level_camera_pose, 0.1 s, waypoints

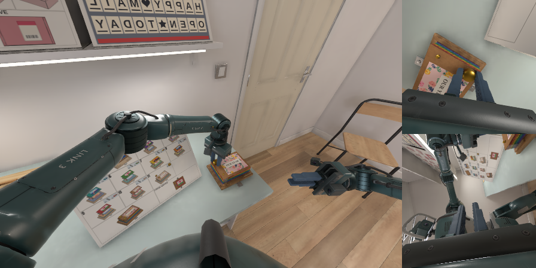R 282 360 226, -100 -2 -4, -2 100 1, 16. L 68 489 403, -1 100 -2, -70 1 72, 25. Base. Head 4 39. Camera 556, 0 63 78, 100 0 0
R571590307400498496498600501016 L517622351499600498430501572025 B500500500 E500500

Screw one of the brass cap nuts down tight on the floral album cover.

L517622351499600498423501563031 E500499
